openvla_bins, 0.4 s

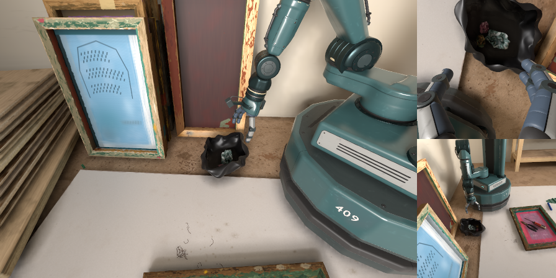R 117 -35 674, -19 76 63, -26 -65 71, 90, tips 0 -52 122, 10 51 123, -10 52 124. Camera 622, -1 -75 -66

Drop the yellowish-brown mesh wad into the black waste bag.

done
